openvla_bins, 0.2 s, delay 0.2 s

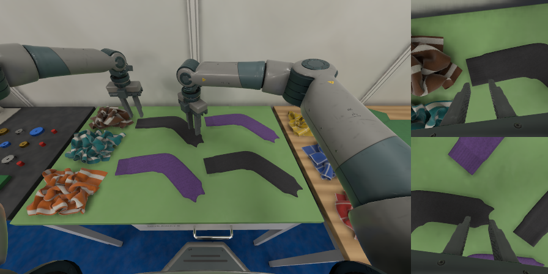R -51 -36 689, 0 66 75, 65 57 -50, 40. L -346 -112 757, -1 67 74, 100 -3 4, 40. Base. Head 0 48. Camera 1372, 0 -67 -75

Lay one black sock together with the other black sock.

128 136 138 128 128 128 80 129 135 139 128 128 128 80 128 128 128 128 128
